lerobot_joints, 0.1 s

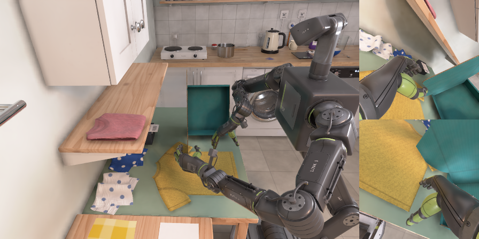R joints 43 49 -77 141 24 -95 84, 309 -145 870, -15 0 -99, 99 -2 -15, 96, tips 15 -12 123, 21 106 124, 4 106 125, -13 107 122, -28 104 102. L joints 62 53 -92 104 73 15 81, 499 54 1006, 0 -100 -10, -100 0 0, 47, tips 15 -16 125, 21 -77 125, 4 -78 125, -12 -78 122, -27 -80 109. Torso joints 457. Base. Camera 489 863 1625, 5 -86 -51, -100 -4 -3
{"right_j1.pos": 43.1, "right_j2.pos": 49.4, "right_j3.pos": -77.4, "right_j4.pos": 140.6, "right_j5.pos": 24.0, "right_j6.pos": -94.6, "right_j7.pos": 83.8, "right_grip.pos": 100, "right_thumb_x.pos": 15.0, "right_thumb_y.pos": -12.1, "right_thumb_z.pos": 123.1, "right_index_x.pos": 21.1, "right_index_y.pos": 105.7, "right_index_z.pos": 124.2, "right_middle_x.pos": 4.0, "right_middle_y.pos": 106.3, "right_middle_z.pos": 125.3, "right_ring_x.pos": -12.7, "right_ring_y.pos": 106.7, "right_ring_z.pos": 121.7, "right_little_x.pos": -28.1, "right_little_y.pos": 104.4, "right_little_z.pos": 102.2, "left_j1.pos": 61.9, "left_j2.pos": 53.3, "left_j3.pos": -92.5, "left_j4.pos": 103.5, "left_j5.pos": 73.0, "left_j6.pos": 15.3, "left_j7.pos": 80.9, "left_grip.pos": 49, "left_thumb_x.pos": 15.3, "left_thumb_y.pos": -16.0, "left_thumb_z.pos": 124.5, "left_index_x.pos": 20.9, "left_index_y.pos": -77.5, "left_index_z.pos": 125.2, "left_middle_x.pos": 4.1, "left_middle_y.pos": -78.0, "left_middle_z.pos": 125.3, "left_ring_x.pos": -12.4, "left_ring_y.pos": -78.1, "left_ring_z.pos": 121.7, "left_little_x.pos": -27.3, "left_little_y.pos": -80.3, "left_little_z.pos": 109.1, "t1.pos": 457.5, "forward.pos": 0.0, "left.pos": 0.0, "turn_left.pos": 0.0}

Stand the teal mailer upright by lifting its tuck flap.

{"right_j1.pos": 43.1, "right_j2.pos": 49.4, "right_j3.pos": -77.4, "right_j4.pos": 140.6, "right_j5.pos": 24.0, "right_j6.pos": -94.5, "right_j7.pos": 83.8, "right_grip.pos": 100, "right_thumb_x.pos": 14.9, "right_thumb_y.pos": -12.0, "right_thumb_z.pos": 123.1, "right_index_x.pos": 21.1, "right_index_y.pos": 105.6, "right_index_z.pos": 124.3, "right_middle_x.pos": 3.9, "right_middle_y.pos": 106.3, "right_middle_z.pos": 125.3, "right_ring_x.pos": -12.4, "right_ring_y.pos": 107.2, "right_ring_z.pos": 121.7, "right_little_x.pos": -28.2, "right_little_y.pos": 104.3, "right_little_z.pos": 102.2, "left_j1.pos": 60.0, "left_j2.pos": 52.0, "left_j3.pos": -90.0, "left_j4.pos": 103.5, "left_j5.pos": 75.4, "left_j6.pos": 13.8, "left_j7.pos": 77.5, "left_grip.pos": 35, "left_thumb_x.pos": 15.3, "left_thumb_y.pos": -25.0, "left_thumb_z.pos": 124.5, "left_index_x.pos": 20.9, "left_index_y.pos": -68.5, "left_index_z.pos": 125.2, "left_middle_x.pos": 4.1, "left_middle_y.pos": -68.0, "left_middle_z.pos": 125.3, "left_ring_x.pos": -12.4, "left_ring_y.pos": -68.1, "left_ring_z.pos": 121.7, "left_little_x.pos": -27.3, "left_little_y.pos": -70.3, "left_little_z.pos": 109.1, "t1.pos": 457.5, "forward.pos": 0.0, "left.pos": 0.0, "turn_left.pos": 0.0}
